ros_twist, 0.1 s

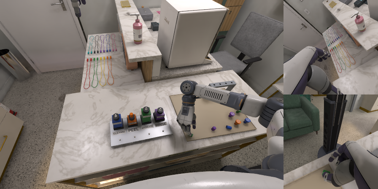R 331 -325 72, -38 -33 -86, -65 76 0, 18, tips 15 24 125, 15 70 126, 7 44 74, -10 40 66, -21 39 60. L 619 80 560, 0 0 -100, -100 0 0, 96, tips 15 12 123, 21 -106 124, 4 -106 125, -13 -107 122, -28 -104 102. Base. Camera 124 -16 688, 62 -13 -77, -20 -98 0

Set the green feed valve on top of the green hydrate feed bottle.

right_twist: {linear: {x: 0.001, y: -0.001, z: -0.064}, angular: {x: 0.00, y: 0.00, z: 0.00}}
right_gripper: {position: 0.017}
right_thumb: {thumb_x: 0.000, thumb_y: 0.000, thumb_z: 0.000}
right_index: {index_x: 0.000, index_y: 0.000, index_z: 0.000}
right_middle: {middle_x: 0.000, middle_y: 0.000, middle_z: 0.000}
right_ring: {ring_x: 0.000, ring_y: 0.000, ring_z: 0.000}
right_little: {little_x: 0.000, little_y: 0.000, little_z: 0.000}
left_twist: {linear: {x: 0.000, y: 0.000, z: 0.000}, angular: {x: 0.00, y: 0.00, z: 0.00}}
left_gripper: {position: 0.096}
left_thumb: {thumb_x: 0.000, thumb_y: 0.000, thumb_z: 0.000}
left_index: {index_x: 0.000, index_y: 0.000, index_z: 0.000}
left_middle: {middle_x: 0.000, middle_y: 0.000, middle_z: 0.000}
left_ring: {ring_x: 0.000, ring_y: 0.000, ring_z: 0.000}
left_little: {little_x: 0.000, little_y: 0.000, little_z: 0.000}
cmd_vel: {linear: {x: 0.000, y: 0.000}, angular: {z: 0.00}}
